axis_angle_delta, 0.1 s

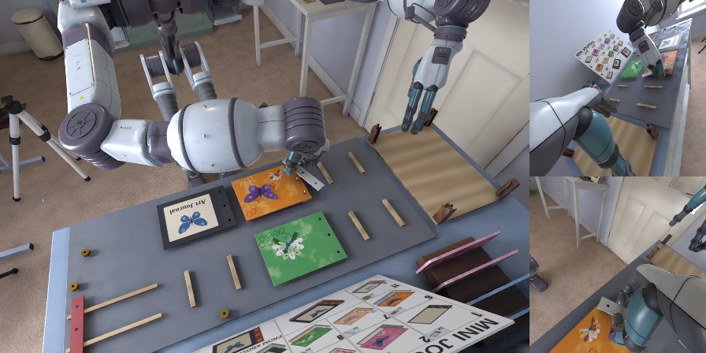R 716 165 840, -8 -26 -96, -29 93 -22, 8, tips 24 36 134, 28 73 135, 8 56 78. L 733 490 941, -1 0 -100, -72 69 0, 119, tips 22 14 152, 30 -130 154, 6 -130 154. Base. Camera 1129 -100 1449, -56 23 -80, 41 91 -3

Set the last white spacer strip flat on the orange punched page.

right position: 0.1 -0.1 0.2; rotation: 0.00 0.00 -1.00 3.4; gripper: 0.0; thumb: 0.2 0.6 -0.3; index: 0.0 -0.4 -0.1; middle: 0.0 0.0 0.0
left position: 0.0 0.0 0.0
